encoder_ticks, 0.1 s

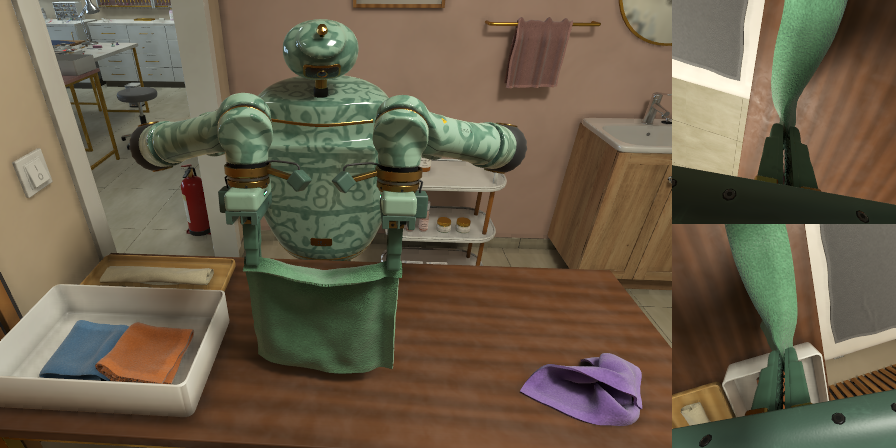R joints 111 15 -76 73 133 -129 14, 577 -69 277, 19 1 -98, 98 0 19, 4. L joints 112 28 -80 80 135 -127 7, 579 157 277, 20 0 -98, -98 0 -20, 4. Torso joints 295. Base. Camera 1153 99 686, -86 -5 -51, -6 100 0
3309,2213,1178,2875,3564,577,2209,4,3328,2366,1143,2959,3581,606,2128,4,295,0,0,2048

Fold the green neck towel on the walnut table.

3319,2208,1174,2861,3562,579,2199,2,3337,2360,1142,2946,3586,600,2131,4,296,0,0,2048
